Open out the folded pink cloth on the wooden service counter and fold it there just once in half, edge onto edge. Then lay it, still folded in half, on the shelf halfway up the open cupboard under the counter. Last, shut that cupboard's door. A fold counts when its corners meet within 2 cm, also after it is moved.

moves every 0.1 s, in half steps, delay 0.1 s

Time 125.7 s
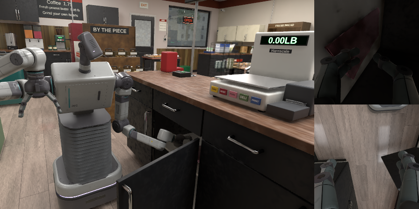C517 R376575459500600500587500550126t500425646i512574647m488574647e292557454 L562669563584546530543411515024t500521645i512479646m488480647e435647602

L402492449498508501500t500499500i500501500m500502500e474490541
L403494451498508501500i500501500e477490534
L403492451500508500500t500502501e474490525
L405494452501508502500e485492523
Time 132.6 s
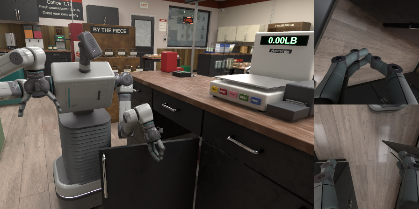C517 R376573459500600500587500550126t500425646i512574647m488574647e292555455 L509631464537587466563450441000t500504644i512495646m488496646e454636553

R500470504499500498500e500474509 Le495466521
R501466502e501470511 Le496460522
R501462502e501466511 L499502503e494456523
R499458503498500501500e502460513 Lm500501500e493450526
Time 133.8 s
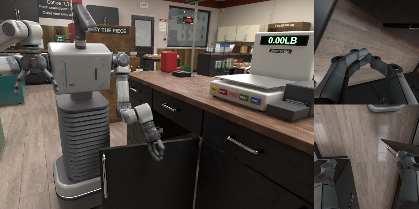C517 R376548460500600499587500550126t500425646i512574647m488574647e291530464 L509632464537587466564450441000t500504644i512495646m488496646e450605568

R501464502e503464512 L499496503e499446507
R501468502e504470509 Le500454504
R501474502e505478506 Le503462501
R503478501500500500500e506482504 L501496502e503468501
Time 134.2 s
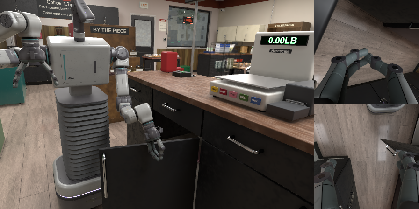C517 R376542459500600499587500550126t500425646i512574647m488574647e291523466 L509632464537587466564450441000t500504644i512495646m488496646e449595570

R501482502e506486504 Le502476499
R501488502e505492502 L501494502
R501494502500500500500
hold
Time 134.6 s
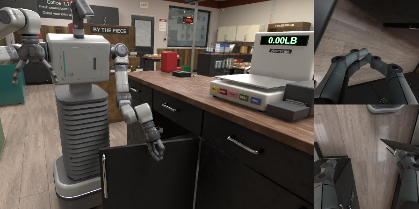C517 R376540459500600500587500550126t500425646i512574647m488574647e291521467 L509631464537587466564450441000t500504644i512495646m488496646e449592571

hold
hold
R500494504500500500500
L499494507
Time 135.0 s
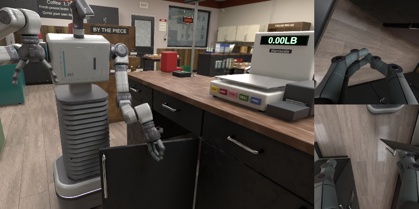C517 R376540459500600500587500550126t500425646i512574647m488574647e292521467 L509631464537587466563450441000t500504644i512495646m488496646e449592571

L495496522500498500500
L488496541500496500500
L480496562497494499500
L473498580499492498500
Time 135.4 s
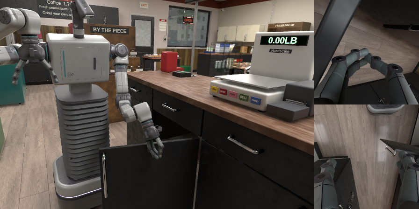C517 R376540459500600500587500550126t500425646i512574647m488574647e291521467 L507631471538586467565450443000t500504644i512496646m488496646e447595577

L469498591499490498500e458530572
L471494590497490497500e455524569
L473496589497490497500e455518571
L475498590498488496500
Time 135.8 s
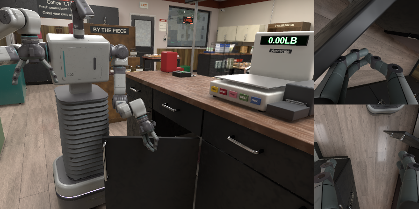C517 R376540459500600500587500550126t500425646i512574647m488574647e292521467 L501631489541585468568448448000t500504644i512495646m488496646e437601593

L481498592498486496500
L488498589498484496500
L494498593498480496500e461500564
L498498591498478495500t500499500e458498558
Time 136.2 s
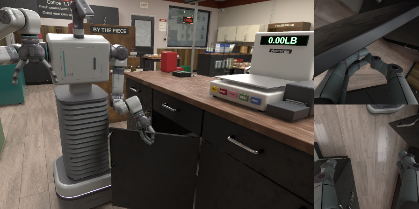C517 R376540459500600500587500550126t500425646i512574647m488574647e292521467 L498631508547584472572445457000t500504644i512495646m488496646e429602608

L502502591497476493500e459494560
L507504592496474491500e463490559
L512506589495472489500
L515510592496468486500
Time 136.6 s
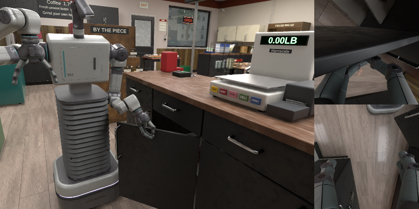C517 R376540459500600500587500550126t500425646i512574647m488574647e292521467 L499632527557580479575440473000t500504644i512495646m488496646e421600622

L518514588498468486500
L519516586497468484500
L520518579497468484500
L521520574498468486500
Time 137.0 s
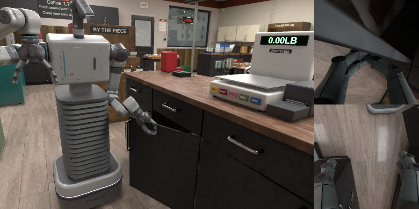C517 R376540459500600500587500550126t500425646i512574647m488574647e292521467 L503635545568573492572431491000t500504644i512495646m488496646e415596631

L521522565500470487500
L521526565500470487500
L522528563500470487500
L524528562500470487500
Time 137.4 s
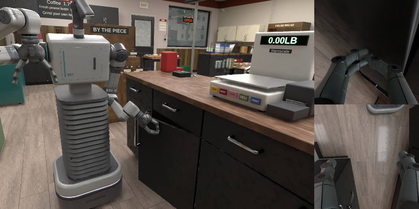C517 R376540459500600500587500550126t500425646i512574647m488574647e292521467 L508640559575566507565425506000t500504644i512495646m488496646e412595633

L524524553501474488500
L523516545502480490500
L524512538501484493500
L525510535502488495500
